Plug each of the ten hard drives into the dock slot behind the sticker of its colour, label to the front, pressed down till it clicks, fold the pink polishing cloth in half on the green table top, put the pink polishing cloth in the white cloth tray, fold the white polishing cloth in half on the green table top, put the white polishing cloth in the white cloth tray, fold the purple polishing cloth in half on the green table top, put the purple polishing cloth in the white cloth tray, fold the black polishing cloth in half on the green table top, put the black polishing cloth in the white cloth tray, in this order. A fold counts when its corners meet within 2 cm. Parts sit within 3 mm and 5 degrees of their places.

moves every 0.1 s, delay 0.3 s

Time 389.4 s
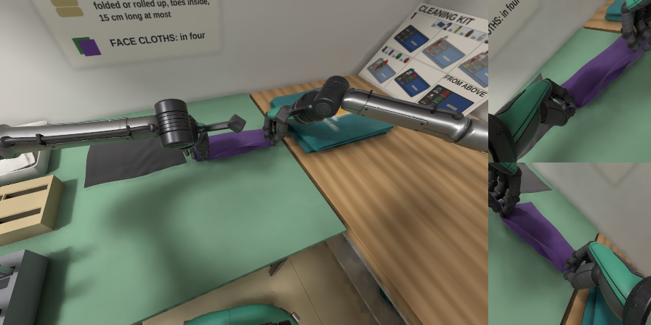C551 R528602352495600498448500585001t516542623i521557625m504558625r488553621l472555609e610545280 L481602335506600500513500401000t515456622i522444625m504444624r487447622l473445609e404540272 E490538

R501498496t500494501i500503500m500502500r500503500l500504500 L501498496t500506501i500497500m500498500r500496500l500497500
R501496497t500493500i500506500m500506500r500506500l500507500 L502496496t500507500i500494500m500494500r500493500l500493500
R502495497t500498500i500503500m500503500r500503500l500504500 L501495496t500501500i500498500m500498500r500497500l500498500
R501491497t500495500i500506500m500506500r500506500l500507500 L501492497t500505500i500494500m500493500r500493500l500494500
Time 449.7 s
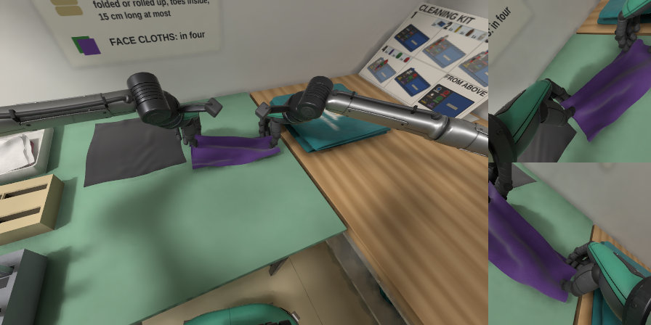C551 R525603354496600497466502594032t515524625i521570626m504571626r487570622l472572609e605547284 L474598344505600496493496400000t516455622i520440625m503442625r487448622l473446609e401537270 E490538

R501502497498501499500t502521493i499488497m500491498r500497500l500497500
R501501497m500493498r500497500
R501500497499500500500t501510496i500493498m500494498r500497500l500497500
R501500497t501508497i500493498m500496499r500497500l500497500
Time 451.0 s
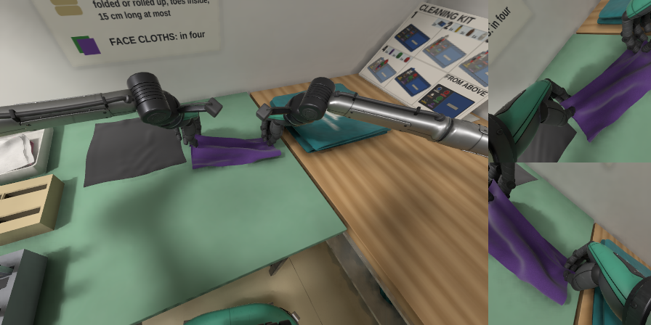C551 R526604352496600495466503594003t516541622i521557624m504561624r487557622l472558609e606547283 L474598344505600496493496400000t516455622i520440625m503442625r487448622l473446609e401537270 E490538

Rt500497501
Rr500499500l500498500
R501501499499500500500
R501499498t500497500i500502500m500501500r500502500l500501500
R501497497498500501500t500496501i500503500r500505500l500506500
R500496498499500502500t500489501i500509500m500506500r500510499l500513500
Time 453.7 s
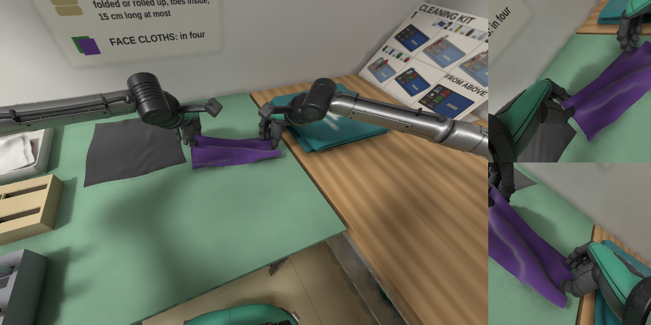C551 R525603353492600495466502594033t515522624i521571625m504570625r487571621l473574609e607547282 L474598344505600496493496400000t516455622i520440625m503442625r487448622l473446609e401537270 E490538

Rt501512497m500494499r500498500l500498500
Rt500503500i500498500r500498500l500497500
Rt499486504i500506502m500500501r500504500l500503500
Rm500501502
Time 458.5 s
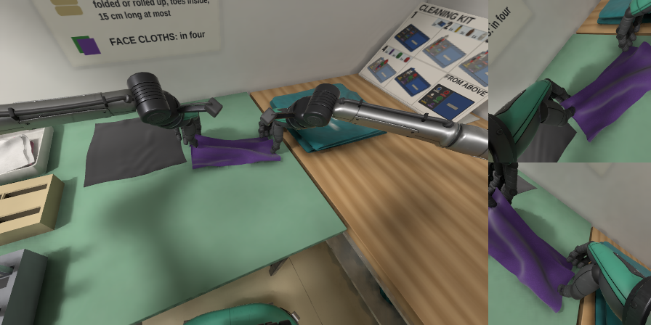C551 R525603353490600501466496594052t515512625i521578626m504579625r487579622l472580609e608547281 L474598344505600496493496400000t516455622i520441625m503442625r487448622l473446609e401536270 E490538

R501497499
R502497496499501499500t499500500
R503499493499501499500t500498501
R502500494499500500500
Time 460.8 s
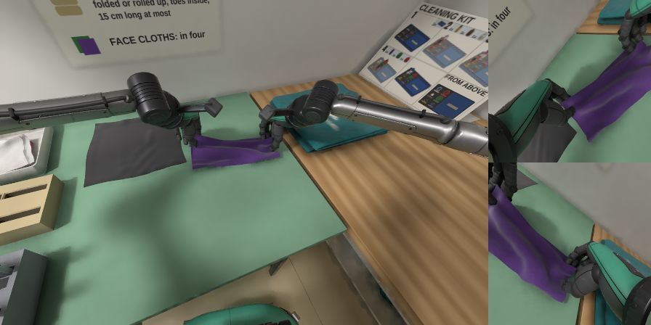C551 R525603351492600497466501594037t515522624i521572625m504576625r487569622l472571609e608546282 L474598344505600496493496400000t516455622i520441625m503442625r487448622l473446609e401536270 E490538

R500503499t500499500i500499500r500499500l500499500
Rm500499500
hold
hold
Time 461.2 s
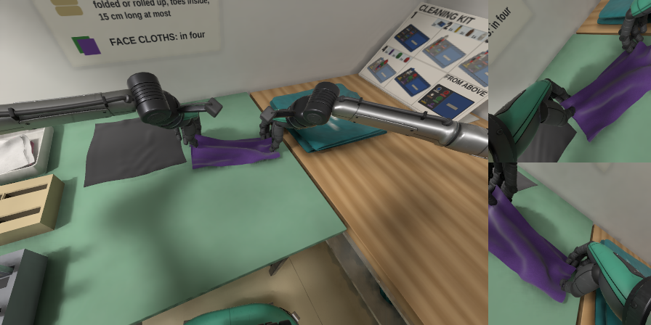C551 R525603351492600497466500594035t515523624i521572626m504574625r487567621l472570609e608547281 L474598344505600496493496400000t516455622i520441625m503442625r487448622l473446609e401536270 E490538

hold
R501503498501500500500
R501503496t500498501r500503500l500503500
Rt500497501i500501500r500506500l500505500
Rr500506500l501506500
Rt499494501i500501500
Rt499493501l500502500
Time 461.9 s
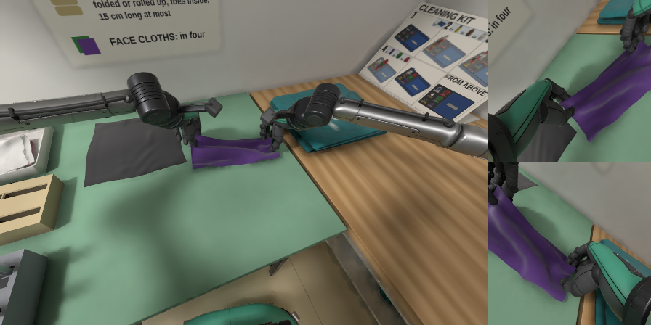C551 R526603351492600498466499594033t515525624i521572626m504573625r487570622l472572610e609547281 L474598344505600496493496400000t516455622i520441625m503442625r487448622l473446609e401536270 E490538

Rt499497501i500497500m500498501r500497500l500498500
Rt500501500m500500501r500494500l500494500
R501503498t500505499i500496499m500499500r500494500l500494500
Rt500508499i500495499m500497499r500496500l500495500
Rt500505499i500497499m500497499
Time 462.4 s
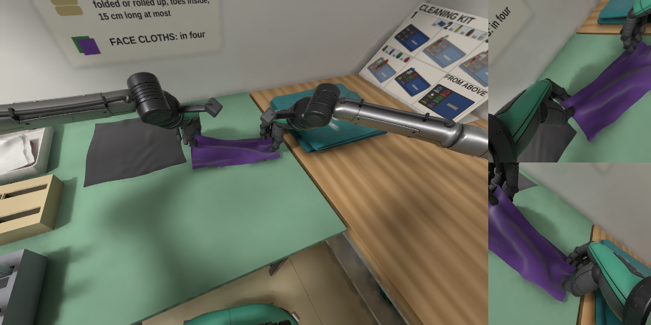C551 R526603351492600498466499594031t515525624i521571626m504573626r487571622l473573610e609547281 L474598344505600496493496400000t516455622i520441625m503442625r487448622l473446609e401536270 E490538

R500503499t500502500i500499500r500499500
Rr500498500l500498500
R500503499
R501503497t500505499i500497500m500498500
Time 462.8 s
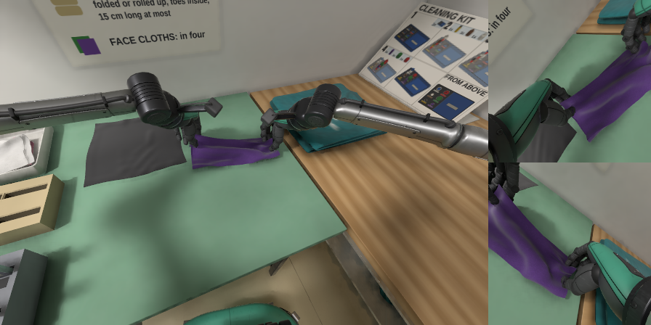C551 R526604350492600498466499594024t515530623i521567625m504571625r487566622l472568610e609547281 L474598344505600496493496400000t516455622i520441625m503442625r487448622l473446609e401536270 E490538

R502503495501500501500t501509498i500495499m500496500
R502502496r500499500
Rr500498500l500499500
Rt500499500l500498500
Rt499496502i500501501r500498500
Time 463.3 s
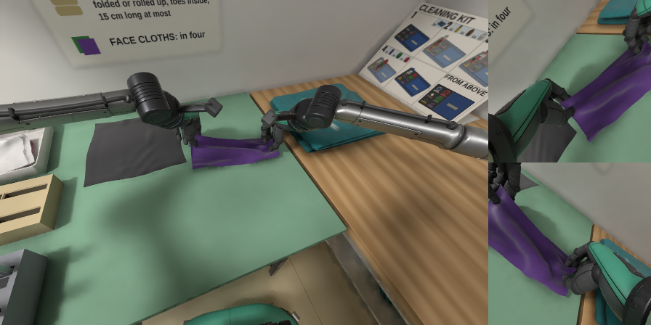C551 R526604349491600500466497594015t516537622i521563624m504571625r487565622l472567610e610547279 L474598344505600496493496400000t516455622i520441625m503442625r487448622l473446609e401536270 E490538

R500502499500500500500t499494502i500502501m500498500
R501503498504500502500t499495502l500499500
R502504498507500504500m500498500r500499500l500499500
R502504498t499495501l500499500
R501505498l500499500
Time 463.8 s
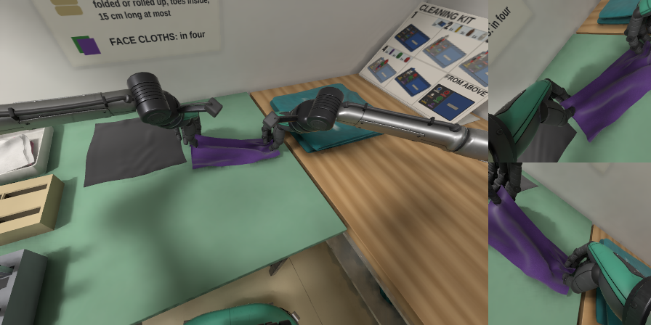C551 R526604349490599502466494594016t516535623i521564625m504569625r488562621l472565610e611547278 L474598344505600496493496400000t516455622i520441625m503442625r487448622l473446609e401536270 E490538

R501505498500500501500
R502504496t499494502
R502504495500500500500
R502504494i500501500
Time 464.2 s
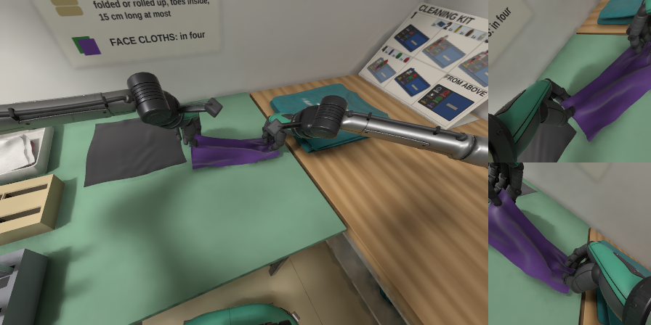C551 R526604349487599507466489594015t516536622i521564625m504568625r488562621l472564610e612547277 L474598344505600496493496400000t516455622i520441625m503442625r487448622l473446609e401536270 E490538

R502504494
R502504495
R502504496
hold
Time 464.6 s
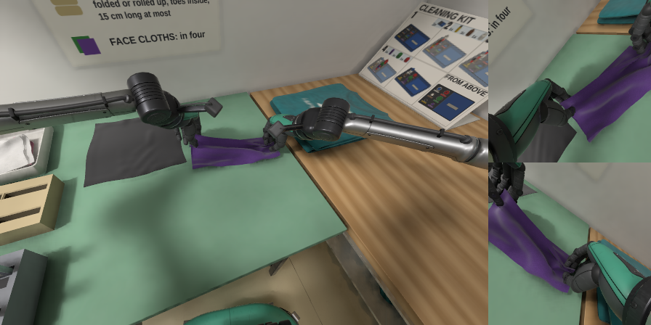C551 R527604348486599507466488593013t516538622i521565625m504568625r488562621l472564610e613547275 L474598344505600496493496400000t516455622i520441625m503442625r487448622l473446609e401536270 E490538

hold
hold
R498500505498500499500t499491502
R496498510t499489502i500501500r500503500l500503500
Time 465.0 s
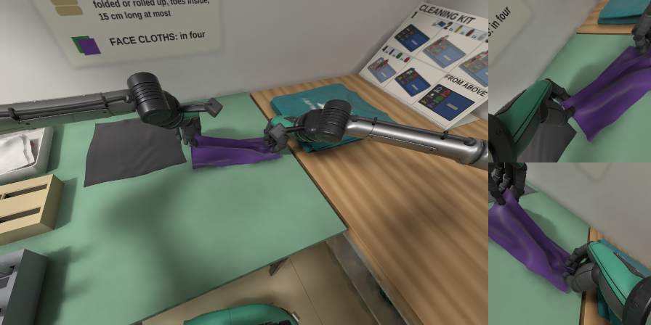C551 R527604347486599507466488593013t516538622i521566625m504568625r488562621l472564610e614547275 L474598344505600496493496400000t516455622i520441625m503442625r487448622l473446609e401536270 E490538

R496498510498500499500t499486502i500506500m500504500r500509500l500509500
R498499507t499493501i500503500m500501500r500507500l500507500
R498500504499500499500t499489501i500507501m500506500r500510500l500510500
R499500503499500500500t499490500
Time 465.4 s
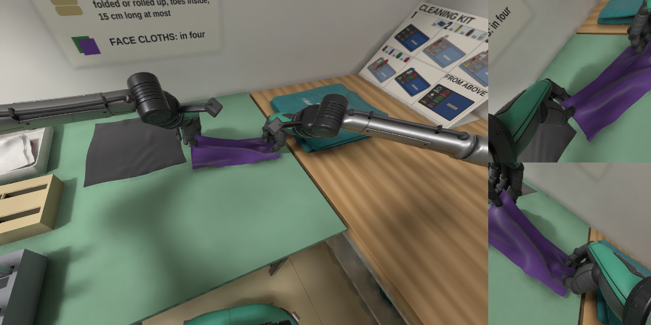C551 R526603349487599505466491594024t516528624i521567625m504569625r488565621l472567610e612547277 L474598344505600496493496400000t516455622i520441625m503442625r487448622l473446609e401536270 E490538

Rt499490500i500504500
Rt499492500
hold
hold
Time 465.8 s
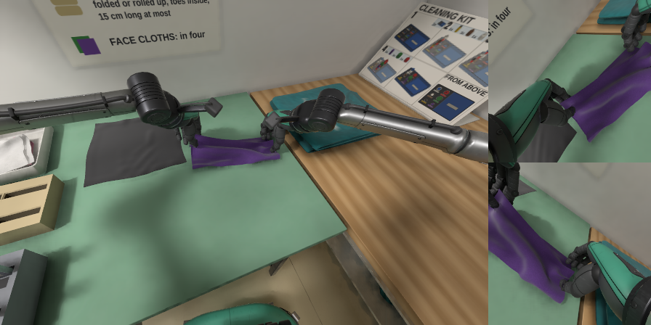C551 R526603351487599503466493594041t515518624i521574625m504574625r487575622l472577610e611547278 L474598344505600496493496400000t516455622i520441625m503442625r487448622l473446609e401536270 E490538

hold
Rt499498500
R500501500500500499500t499499500
R499501501500500498500t499499501
R498501502501500496500t500501501i500498500m500497500r500497500l500499500
R497501502502500495500t500505500i500497500l500497500
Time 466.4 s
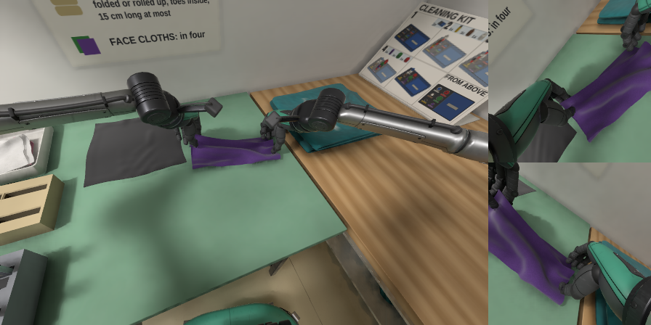C551 R526603351488599503466493594043t515516624i521574625m504574625r487575622l472577610e610547279 L474598344505600496493496400000t516455622i520441625m503442625r487448622l473446609e401536270 E490538

R498502502502500496500t500504500i500499500m500499500r500495500l500495500
R498502501501500496500t501512498i500496499m500498499r500495500l500494500
R499503501499500496500t500506500i500499500m499500500r500501500l500500499
R499503502495500496500t501507499i500497500m500498500r500497500l500497500
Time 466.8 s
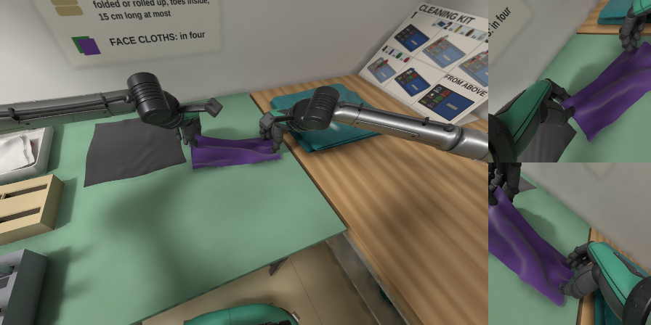C551 R525603352494600505466494594041t515516625i521572625m504572625r487571622l472573610e609547281 L474598344505600496493496400000t516455622i520441625m503442625r487448622l473446609e401536270 E490538

R499504503492501496500t501500500i500502500m500501500r500502500l500502500e490495510
R499503503494500497500t500501500i500501500r500502500l501502500
R500502501497500499500m500501500
Ri500502501m500501501
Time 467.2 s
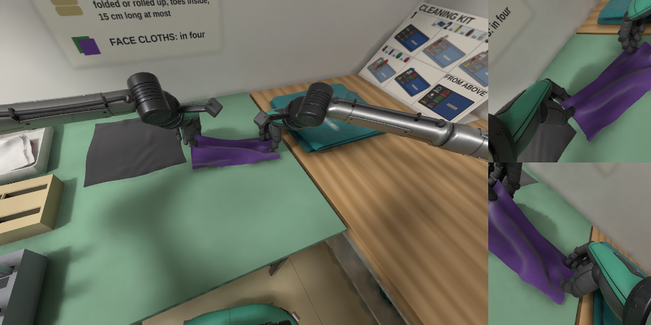C551 R525604352500600497466503594035t515521624i521570625m504571625r487570622l472572609e606547284 L474599344505600496493496400000t516455622i520441625m503442625r487448622l473446609e401537270 E490538

Rl500501500
Rm500501501
Rt500501500i500502501m500502501
Ri500503501
Rt500503500i500500501m500499500r500498500l500498500
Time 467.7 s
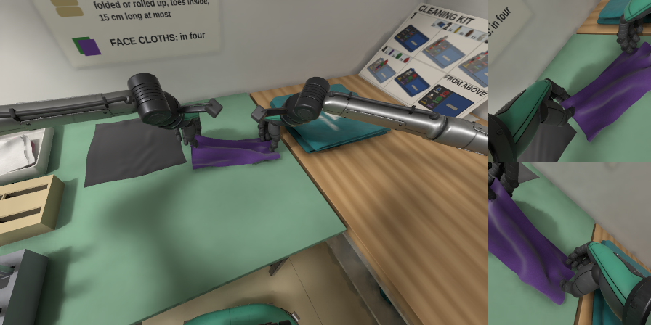C551 R525604352500600496466504594034t515522624i521570626m504571625r487572622l473574609e605546285 L474599344505600496493496400000t516455622i520441625m503442625r487448622l473446609e401537270 E490538

R501503498501500500500t500505499i500498499r500493500l500493500
R502503495t501510498i500495498m500497499r500493500l500493500
R502503494t501515497i500491498m500496499r500495500l500495500
R502502495t502518495i499489498m500494499
R502502497t502521492i499488497m500492498r500498500l500498500
R502502497t501516494i500490497m500492498r500497500l500497500
